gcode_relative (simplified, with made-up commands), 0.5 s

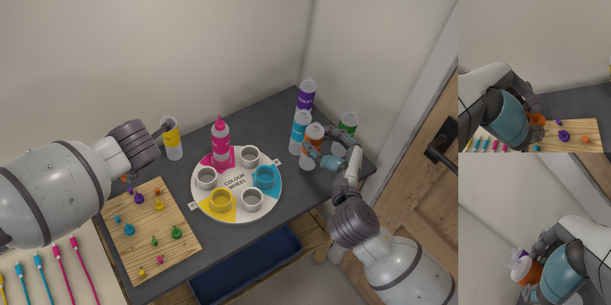R 691 -109 966, 88 43 -20, 44 -90 -1, 40, tips 21 27 153, 34 88 155, 9 87 155. L 687 385 960, 1 -2 -100, -70 -71 1, 17, tips 21 -39 153, 34 -78 155, 9 -75 154. Base. Camera 129 215 1757, 58 -10 -81, -18 -98 -1

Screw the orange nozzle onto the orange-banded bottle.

T1 G91 G1 X4.4 Y110.5 Z37.1 A0.0 B0.1 C-1.8 S24.6
T1 M100 (thumb) 0.8 6.3 -1.4
T1 M100 (index) -0.1 -2.2 -0.1
T1 M100 (middle) 0.2 -1.0 -0.3
T2 G91 G1 X8.3 Y-91.9 Z78.0 A0.1 B0.1 C20.8 S2.4
T2 M100 (thumb) 0.1 1.4 0.0
T2 M100 (middle) 0.0 -1.0 -0.1
